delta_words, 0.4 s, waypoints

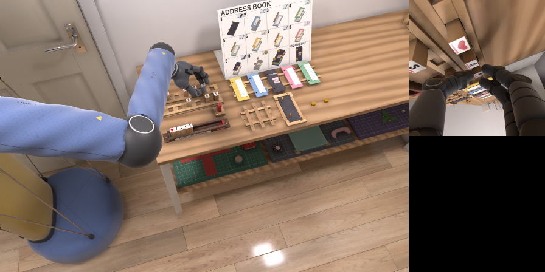R -24 1010 845, 61 76 22, 6 -32 95, 11, tips 0 -17 176, 15 18 178, -15 15 177. Base. Camera 1067, -1 86 51, 100 2 0

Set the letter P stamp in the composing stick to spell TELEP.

R left 1 up 25 near 4 close 11t500507498i500493498m500495498 B500500500
